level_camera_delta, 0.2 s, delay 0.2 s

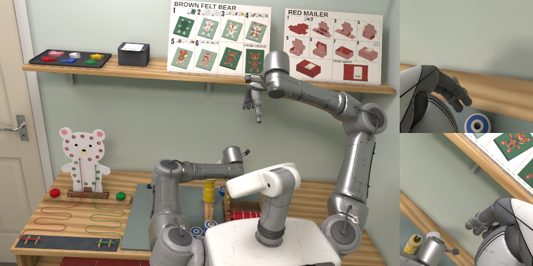R 221 476 1116, 0 100 0, -18 0 98, 104, tips 9 -10 133, 25 112 135, 6 113 135, -11 113 131. L 202 927 1349, 33 93 14, 62 -11 -77, 63, tips 12 -11 134, 26 -90 135, 7 -91 135, -11 -44 71. Base. Camera 1058, 3 46 89, 100 -7 0

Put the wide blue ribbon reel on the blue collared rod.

R500500500t500500500m500500500 L492548531498485491500t500500500i500500500m500500500r500500500 B500500500
